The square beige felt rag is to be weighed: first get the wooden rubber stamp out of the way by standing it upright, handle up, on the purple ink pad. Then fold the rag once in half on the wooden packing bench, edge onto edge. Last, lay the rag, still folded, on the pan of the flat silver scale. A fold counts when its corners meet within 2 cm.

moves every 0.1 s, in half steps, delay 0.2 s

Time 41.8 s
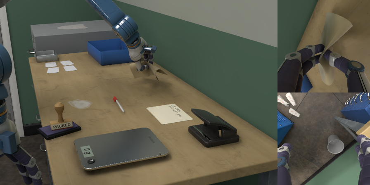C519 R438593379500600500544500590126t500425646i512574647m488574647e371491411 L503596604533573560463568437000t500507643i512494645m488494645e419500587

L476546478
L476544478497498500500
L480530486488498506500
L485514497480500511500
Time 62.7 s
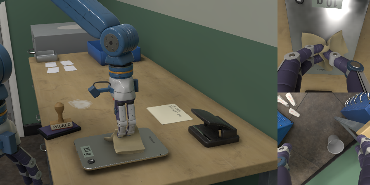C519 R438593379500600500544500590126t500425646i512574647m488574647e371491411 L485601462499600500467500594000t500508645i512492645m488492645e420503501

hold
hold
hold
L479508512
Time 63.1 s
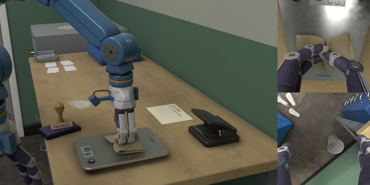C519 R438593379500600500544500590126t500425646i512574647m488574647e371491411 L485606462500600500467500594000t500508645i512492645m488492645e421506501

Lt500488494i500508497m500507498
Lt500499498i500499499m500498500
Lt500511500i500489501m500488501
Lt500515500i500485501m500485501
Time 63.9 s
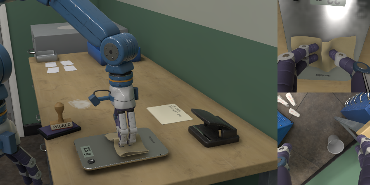C519 R438593379500600500544500590126t500425646i512574647m488574647e371491411 L485606462500600500467500594024t500521645i512480646m488479646e420506501

L479500512m500501500
L480488511i500501500
L480474511
L480464511
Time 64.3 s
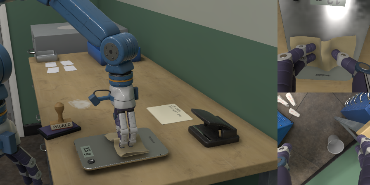C519 R438593379500600500544500590126t500425646i512574647m488574647e371491411 L485605462500600500467500594031t500524646i512476647m488476647e420506501

L480464511
L479474512
L480488511
hold
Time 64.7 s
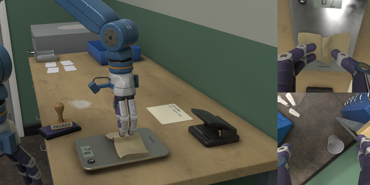C519 R438593379500600500544500590126t500425646i512574647m488574647e371491411 L485596461500600500467500594030t500524646i512477647m488477647e419500502

hold
hold
L482508512
hold
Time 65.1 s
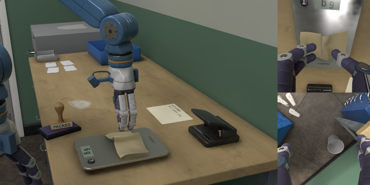C519 R438593379500600500544500590126t500425646i512574647m488574647e371491411 L485594461500600500467500594030t500524646i512477647m488477647e418499502

L482508512
L482508512
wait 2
L483488510500500503500t500505500i500494500m500495500
L480468511t500515500i500485500m500485500
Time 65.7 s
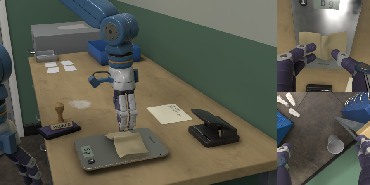C519 R438593379500600500544500590126t500425646i512574647m488574647e371491411 L485594462500600500467500594030t500524646i512477647m488477647e419499502

L471450517500500500500
L460440523
L445442533
L440454536
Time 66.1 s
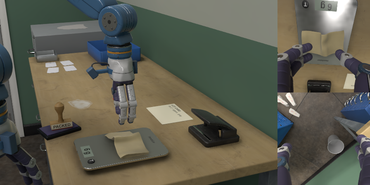C519 R438593379499600500544500590126t500425646i512574647m488574647e371491411 L484587463501600499467501594051t500535646i512467647m488466647e416492503

L453464528
L470476518
L484490509
hold
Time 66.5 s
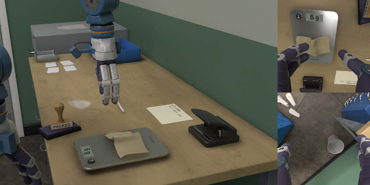C519 R438593379500600500544500590126t500425646i512574647m488574647e371491411 L474577469500600499467501594059t500539646i512463647m488462647e407477506

L494498501
hold
L494496501
hold
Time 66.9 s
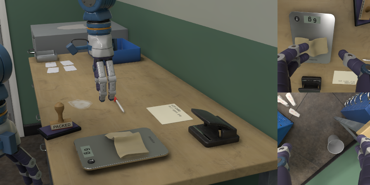C519 R438593379500600500544500590126t500425646i512574647m488574647e371491411 L472576470500600500467500594059t500539646i512463647m488462647e406476507

hold
hold
hold
hold
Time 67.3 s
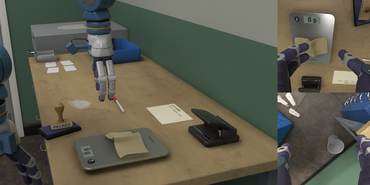C519 R438593379500600500544500590126t500425646i512574647m488574647e371491411 L472576470500600500467500594059t500539646i512463647m488462647e406476507

hold
hold
hold
hold
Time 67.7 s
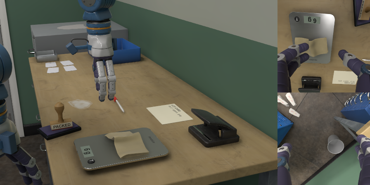C519 R438593379500600500544500590126t500425646i512574647m488574647e371491411 L472576470500600500467500594059t500539646i512463647m488462647e406476507

hold
hold
hold
hold
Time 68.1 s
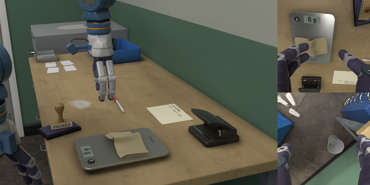C519 R438593379500600500544500590126t500425646i512574647m488574647e371491411 L472576470500600500467500594059t500539646i512463647m488462647e406476507

done
